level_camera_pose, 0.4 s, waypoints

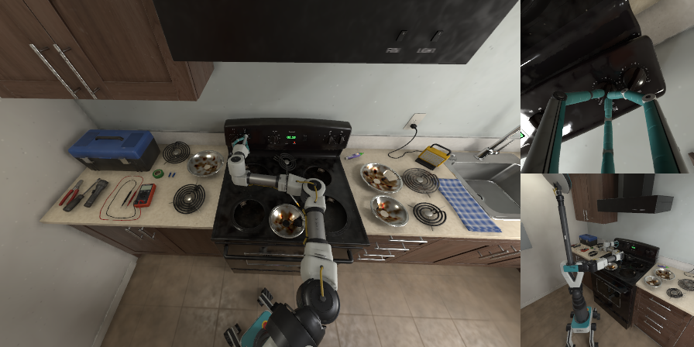R -99 677 825, 4 24 97, -54 -81 23, 5, tips 0 -13 198, 5 4 196, -5 6 197. Base. Head -42 50. Camera 854, 0 77 63, 100 0 0
R475669456504524597446419523005t500500500i500500500m500500500 B500500500 E500500

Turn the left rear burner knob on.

R475667449504524597455414524006t500499499i501501500m500501500
